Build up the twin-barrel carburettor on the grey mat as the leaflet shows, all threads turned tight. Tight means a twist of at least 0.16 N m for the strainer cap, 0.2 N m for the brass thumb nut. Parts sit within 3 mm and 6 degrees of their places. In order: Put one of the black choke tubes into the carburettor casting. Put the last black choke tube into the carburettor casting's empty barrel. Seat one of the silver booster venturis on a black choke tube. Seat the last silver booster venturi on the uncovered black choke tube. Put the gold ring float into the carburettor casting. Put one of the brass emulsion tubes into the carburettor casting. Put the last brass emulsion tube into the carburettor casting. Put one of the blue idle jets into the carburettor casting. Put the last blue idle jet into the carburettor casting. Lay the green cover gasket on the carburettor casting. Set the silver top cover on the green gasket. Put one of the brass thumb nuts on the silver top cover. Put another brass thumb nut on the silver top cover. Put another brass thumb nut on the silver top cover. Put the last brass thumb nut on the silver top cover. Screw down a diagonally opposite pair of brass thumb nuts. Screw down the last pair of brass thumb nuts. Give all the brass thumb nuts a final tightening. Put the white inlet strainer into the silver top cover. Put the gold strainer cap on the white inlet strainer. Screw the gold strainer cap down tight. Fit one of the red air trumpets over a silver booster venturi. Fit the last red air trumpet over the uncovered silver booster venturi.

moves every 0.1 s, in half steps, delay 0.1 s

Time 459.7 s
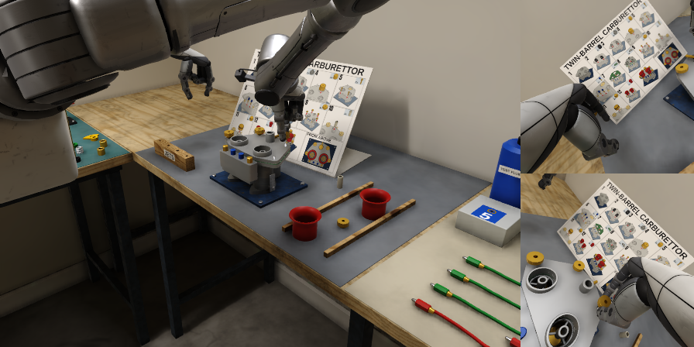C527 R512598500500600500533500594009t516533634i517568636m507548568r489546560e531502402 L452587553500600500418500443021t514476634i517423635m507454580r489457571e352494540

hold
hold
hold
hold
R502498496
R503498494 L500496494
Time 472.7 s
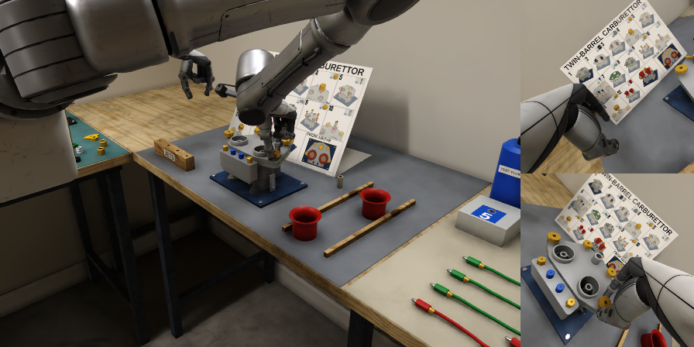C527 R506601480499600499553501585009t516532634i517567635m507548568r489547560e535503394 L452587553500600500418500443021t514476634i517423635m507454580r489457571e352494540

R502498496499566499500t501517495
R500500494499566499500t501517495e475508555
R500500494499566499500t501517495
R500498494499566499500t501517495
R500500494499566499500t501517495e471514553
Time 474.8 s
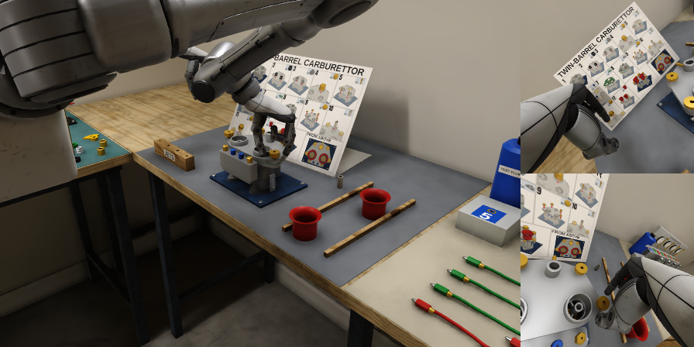C527 R506600480499600499599501510023t514523634i517577636m507547573r489545565e525507413 L459586547500600500416500446019t515474634i517425635m507453580r489457571e357494541

R503464494501456499500m499500506r500499505 L579510427500514500500e590506505
R507476490500446500500m500499504r500499504 L579510430500514500500
R513492485501442501500m500500502e530486438 L579510430501514499500
R516506482501442501500m500500501e530498436 L577514430501514499500
R513518482503442500500e530512436 L577518430500514500500
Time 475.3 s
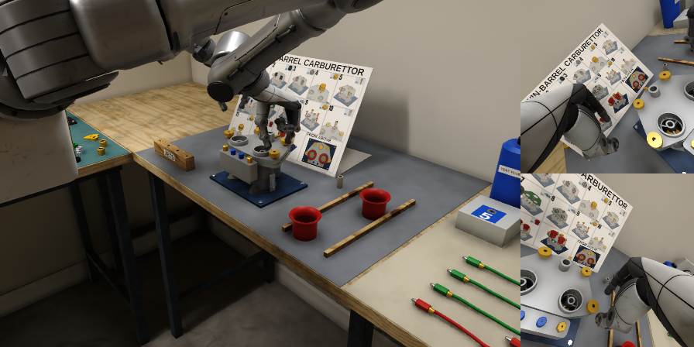C527 R508594478500600499585500553022t514524634i517577636m507547579r489544571e531501402 L481589528500600500410500457019t515474634i517425635m507453580r489457571e380496541

R507528487503452500500 L572524434500512500500
R504532493501466501500 L566530439500512497500
R502528496500482500500 L546536456500510497500
L520540478e536536494
R497502500501498501500 L504532493499502499500
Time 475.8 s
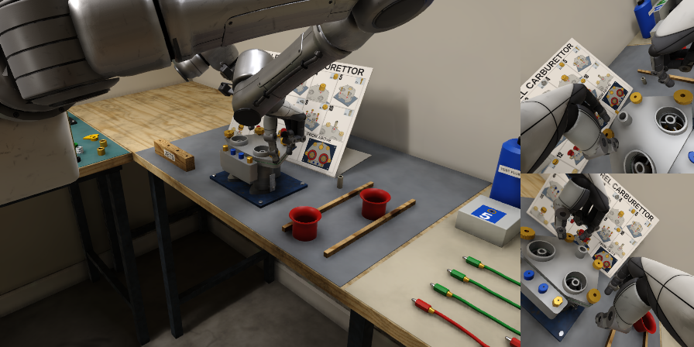C527 R510601476501600500564500577022t514524634i517577636m507547580r489544571e536505392 L497597514499600500406499467019t515474634i517425635m507453580r489457571e400504538

hold
R497498497500500500500
hold
hold
hold
hold
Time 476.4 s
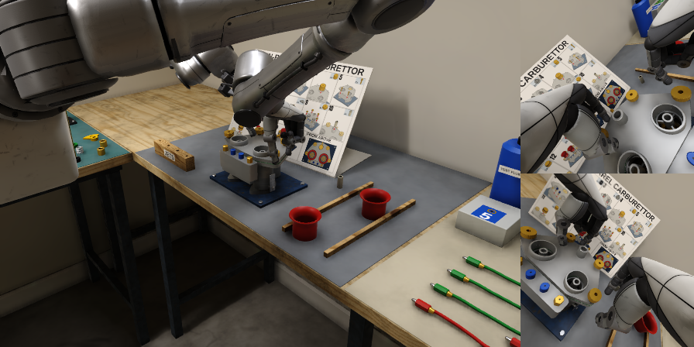C527 R510601476500600500563500578022t514524634i517577636m507547580r489544571e536506391 L498601513500600500405500468019t515474634i517425635m507453580r489457571e402507538

R499498501 L497500500
hold
R497498500
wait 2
R499498499500502500500t500503500i499498500 Lt500499500
Rt501506500i500495500 L497498497501502499500t501496500i500504500
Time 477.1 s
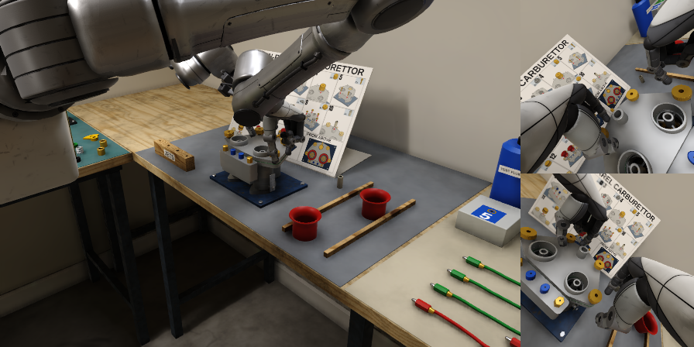C527 R510601476500600500563500578022t514524634i517577636m507547580r489544571e536506392 L498601513500600500405500468019t515474634i517425635m507453580r489457571e402508538

Rt500505499i500495499 Lt501490498i501510498m500500499r500500499
Rt502520495i503480495m500500498r500500498 L499498499t500501500i499500500m499499500r500500501
Rt500501500i500498500m500500501r500499500 Lt500501501i499499501r500500501
Rt500511497i501489497m500500499r500500499 Lt500489497i501511497m500500499r500499499
R506498506t498492502i498508502m500500501r500500501 L507498502t500501500i500501500m500500501r500499500
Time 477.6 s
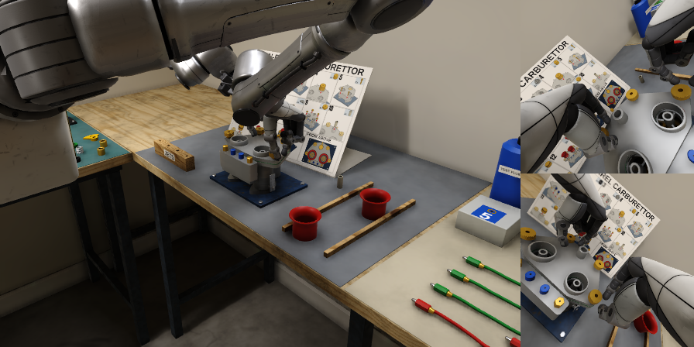C527 R509601476500600500564500577001t517538632i518563633m507547579r489544570e536506392 L498601513500600500405500468014t515471634i516428635m506453580r489457572e402508538

R507498516 L514498509t500502501m500500501
R484500529 L504498533t499506502r500500501
R457500539500498500500e480504552 L486498555
R453498526e484502541 L473498550501498501500
R463498505e493502518 L470500526t501492499
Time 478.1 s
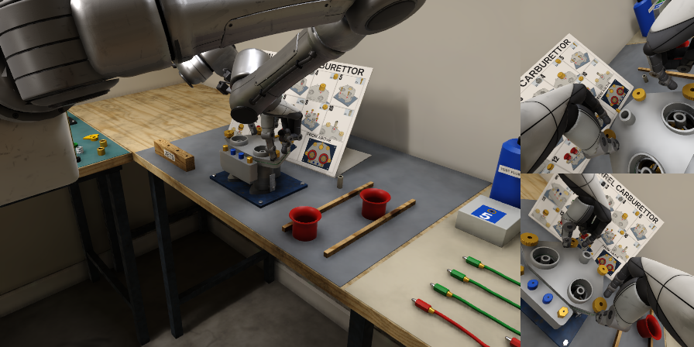C527 R507601481500600500563500577018t514525635i516571635m507547580r489544571e534506398 L498601519500600500405500468020t514477635i517429635m507453580r489456572e400507539

R476498484e498502504 L469500499500500500500
R485496470 L472496482t500499500
R511498456 L490496455t500501500
R536500454 L510498441
R547502471i499493499 L528500448e543502487
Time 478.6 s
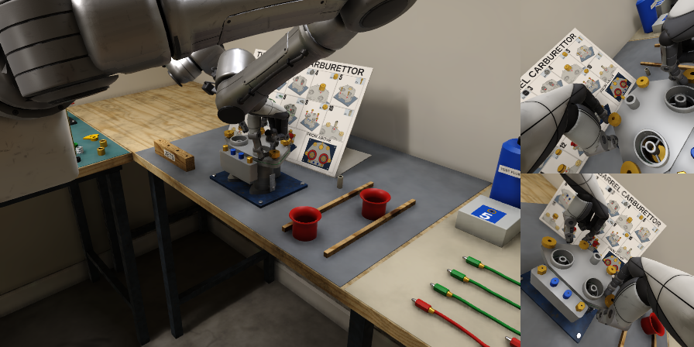C527 R502601479500600500563499578016t515530634i517578636m507547580r489544571e534506397 L492601520500600501405500467015t515470634i515424636m507453580r489456572e395507541

R540500495i500489498e502496490 L536500471i502512499
R529496522i500495499e494494514 L537496504
R515498539i500499500e491498525 L532498525i500501500
R488500545i500501500e486506538 L510500543
R462498539e481508549 L488498553
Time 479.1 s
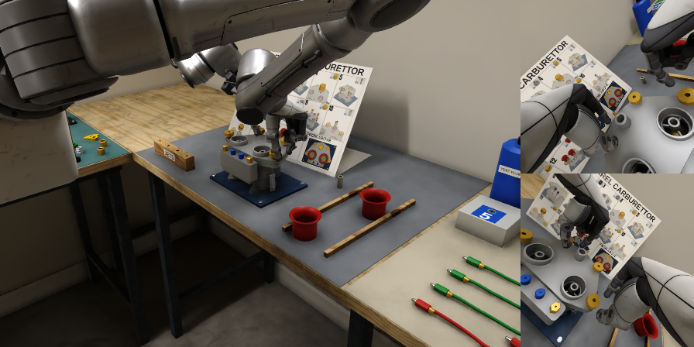C527 R511601479500600500563500578013t515530634i516570635m507547580r489544571e535505394 L501601515499600500405500468014t515472634i517429636m507453580r489456572e404507537

R449496519i500501500e487506535 L468498550t501492499
R453498498t502512498e495506513 L458500523t503485498
R467500474t502510498e503506494 L455500496t502488498
R480498456t501502500e507500485 L461496474t500498500
R507498449t500499501i500498500 L486496450t500502501
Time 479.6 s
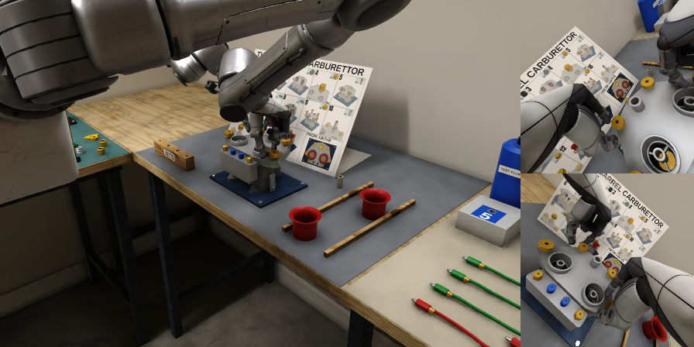C527 R502601482500600500563500578013t515531634i516574636m507547580r489544571e533506400 L493601523500600500405500468011t516468634i517429636m507453580r489456572e396507540

R534498454 L510498441
R549502476t500499500i499489498 L532498450
R542500501i500484498 L543498473t500501500i503516498
R531498526i500492499e494496514 L541496502i501511498
R516498540i500499500e490496527 L533498526i500502500
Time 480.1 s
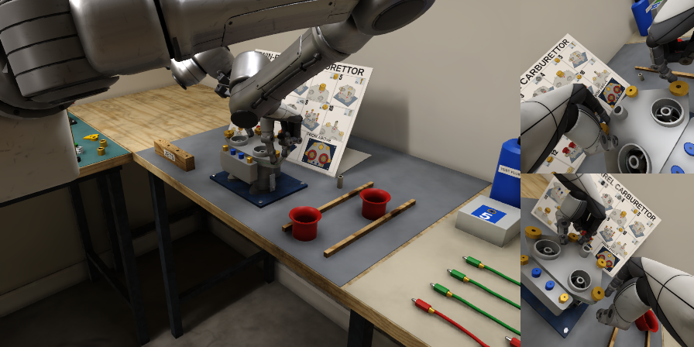C527 R509601475500600500563500578013t515530634i516571635m507547580r489544571e536506392 L497601513500600500405500468013t515470634i517428636m507453580r489456572e401508539

R488498545i500503500e485502539 L512500544i499498500
R462498539e481506549 L488500553
R449498519 L466500552t501493499
R453498498t502511499 L456502526t503485498
R467500474t502510499 L455502496t502488498
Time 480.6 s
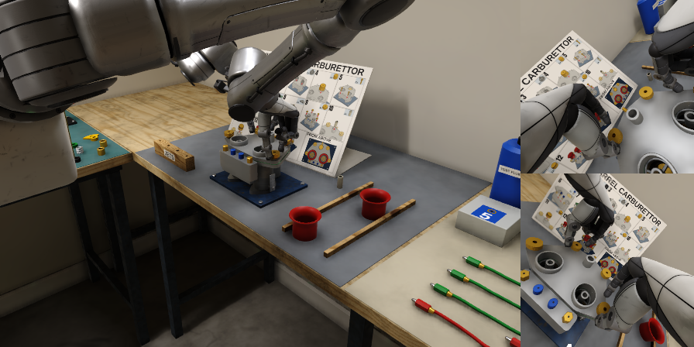C527 R505601483500600500563500578020t514523635i517571635m507547580r489544571e532506400 L498601521500600500405500468020t514477635i516429635m507453580r489456572e400507539

R480498456t501503500 L462496472t500498500e480498505
R508498448t500499500i500498500 L486494450t500502500
R534500454i500497500e517496457 L508496442
R547502477i499489499e512492466 L531500451t500502500
R541500502i500485498e502496493 L542500474i503516499
